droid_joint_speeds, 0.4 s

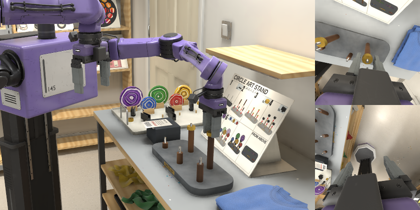R joints 146 39 62 111 99 106 -154, 404 -130 359, 0 0 -100, 0 -100 0, 94. L joints 97 32 78 69 -50 -102 132, 617 201 163, 0 0 -100, 90 -44 0, 38. Torso joints 745. Base. Camera 1250 -943 665, -57 76 -30, 80 60 0

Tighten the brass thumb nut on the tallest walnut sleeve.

[0.00, 0.00, 0.00, 0.00, 0.00, 0.00, 0.00, 0.00, 0.00, 0.01, 0.00, 0.01, 0.00, 0.01, -0.01, 0.68, 0.000, 0.000, 0.000, 0.000]
